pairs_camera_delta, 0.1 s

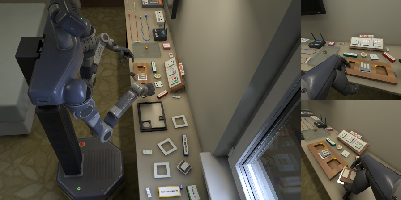R -38 -55 1644, -27 29 92, 85 -38 37, 30, tips 15 16 124, 15 78 125, 6 45 63, -10 42 56, -22 42 52. L -155 -261 1778, 27 88 39, -80 43 -41, 40, tips 15 -9 124, 15 -84 125, 6 -44 74, -10 -41 66, -21 -39 59. Base. Camera 1327, 6 -64 -77

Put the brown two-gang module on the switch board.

R: position x=-2 y=-32 z=+29 rotation rx=-1.1 ry=+6.1 rz=+7.2 grip=-15 thumb thumb_x=+1 thumb_y=+18 thumb_z=-3 index index_x=+2 index_y=-17 index_z=-3 middle middle_x=+0 middle_y=+0 middle_z=+0 ring ring_x=+0 ring_y=+0 ring_z=+0 little little_x=+0 little_y=+0 little_z=+1 | L: position x=-13 y=-7 z=+0 rotation rx=-0.5 ry=+4.4 rz=+5.4 grip=+1 thumb thumb_x=+0 thumb_y=+0 thumb_z=+0 index index_x=+0 index_y=+0 index_z=+0 middle middle_x=+0 middle_y=+0 middle_z=-1 ring ring_x=+0 ring_y=+0 ring_z=+0 little little_x=+0 little_y=+0 little_z=+0 | base forward=+0 left=+0 turn_left=+0.0
